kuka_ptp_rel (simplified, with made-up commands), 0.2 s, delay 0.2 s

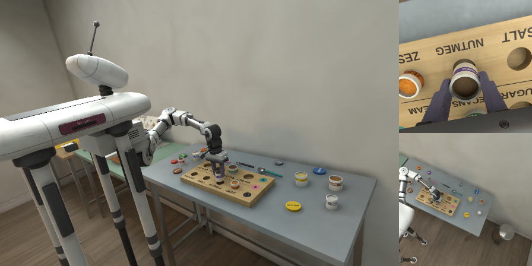R joints -28 104 89 131 -101 -82 -103, 519 -225 85, -1 0 -100, -1 100 0, 39. Torso joints 668. Base. Camera -244 -923 649, 66 68 -31, 67 -72 -16

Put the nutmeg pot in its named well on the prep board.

PTP_REL {A1 -0.12, A2 -0.01, A3 -0.03, A4 0.01, A5 -0.01, A6 -0.02, A7 0.10}
GRIP(28.2)
